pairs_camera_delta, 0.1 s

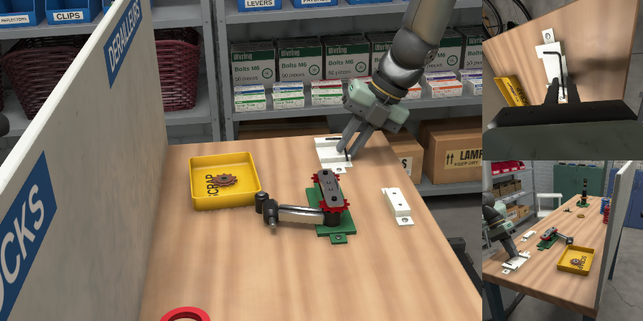R 200 -23 1134, -45 78 43, 89 42 16, 14. Camera 529, -6 -89 -46

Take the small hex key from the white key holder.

position x=+0 y=+0 z=+0 grip=-14
